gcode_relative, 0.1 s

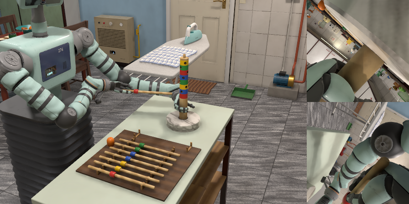R 300 263 979, 92 25 -29, -26 96 -1, 6, tips 13 28 104, 18 46 106, 3 48 105. L 597 318 919, 96 -28 0, 28 96 0, 36, tips 12 -15 105, 18 -64 105, 3 -63 105. Base. Camera 1142 -1078 1657, -42 80 -42, 89 46 -2

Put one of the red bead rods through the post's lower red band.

T1 G91 G1 X7.0 Y0.2 Z0.7 A0.0 B0.0 C0.0 S0.0
T2 G91 G1 X0.1 Y0.4 Z0.0
